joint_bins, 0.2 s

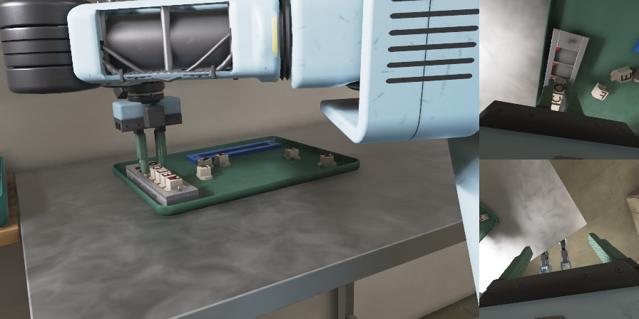R joints 153 38 -93 111 -58 97 -106, 406 -148 268, 0 0 -100, 0 -100 0, 110. L joints 123 84 -97 98 90 -88 -140, 439 532 46, 0 0 -100, 43 -90 0, 21. Torso joints 391. Base. Camera -366 417 263, 96 -5 -26, -7 -100 -5

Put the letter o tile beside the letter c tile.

128 128 128 128 128 128 128 255 128 128 128 128 128 128 128 76 128 128 128 128
